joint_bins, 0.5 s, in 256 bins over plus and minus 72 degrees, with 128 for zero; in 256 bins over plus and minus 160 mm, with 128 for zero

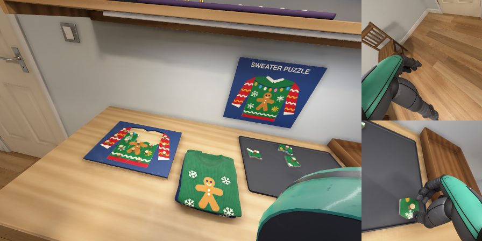R joints -35 21 93 96 45 -75 3, -15 -756 61, 1 1 -100, 25 -97 0, 22, tips 15 28 125, 24 65 126, 6 65 126, -10 40 66, -21 39 60. L joints -16 36 65 132 54 -99 8, 300 520 167, 1 -1 -100, -91 -41 0, 96, tips 15 12 123, 21 -106 124, 4 -106 125, -13 -107 122, -28 -104 102. Torso joints 226. Base. Head -34 27. Camera 141 -52 495, 66 -50 -56, -55 -83 8

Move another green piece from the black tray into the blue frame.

129 128 127 127 127 129 128 60 128 128 128 128 128 128 128 128 128 128 128 128 128 128 128 128 128 128 128 128 128 128 255 128 128 128 128 128 128 128 128 128 128 128 128 128 128 128 128 128 128 128 128 128
